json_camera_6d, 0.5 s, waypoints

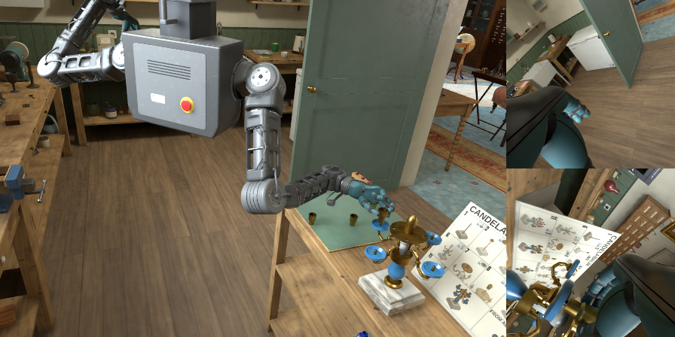R 398 134 1158, 14 46 -88, 99 -2 15, 22, tips 15 27 124, 24 63 125, 6 65 125, -11 43 55. L -515 -535 1599, -6 89 46, -43 39 -81, 96, tips 15 12 123, 21 -106 124, 4 -106 125, -13 -107 122. Base. Camera 861, 6 -89 -46
{"right": {"position": [0.398, 0.134, 1.158], "rotation": [-0.049, 0.886, 0.462, 0.989, -0.020, 0.145], "gripper": 0.022, "thumb": [0.015, 0.027, 0.124], "index": [0.024, 0.063, 0.125], "middle": [0.006, 0.065, 0.125], "ring": [-0.011, 0.043, 0.055]}, "left": {"position": [-0.515, -0.535, 1.599], "rotation": [0.900, 0.249, -0.357, -0.431, 0.390, -0.814], "gripper": 0.096, "thumb": [0.015, 0.012, 0.123], "index": [0.021, -0.106, 0.124], "middle": [0.004, -0.106, 0.125], "ring": [-0.013, -0.107, 0.122]}, "base": [0.000, 0.000, 0.000]}

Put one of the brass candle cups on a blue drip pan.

{"right": {"position": [0.397, 0.145, 1.163], "rotation": [-0.050, 0.885, 0.462, 0.989, -0.020, 0.145], "gripper": 0.007, "thumb": [0.016, 0.041, 0.121], "index": [0.023, 0.057, 0.123], "middle": [0.006, 0.058, 0.123], "ring": [-0.011, 0.043, 0.055]}, "left": {"position": [-0.515, -0.536, 1.599], "rotation": [0.900, 0.249, -0.357, -0.430, 0.390, -0.814], "gripper": 0.096, "thumb": [0.015, 0.012, 0.123], "index": [0.021, -0.106, 0.124], "middle": [0.004, -0.106, 0.125], "ring": [-0.013, -0.107, 0.122]}, "base": [0.000, 0.000, 0.000]}
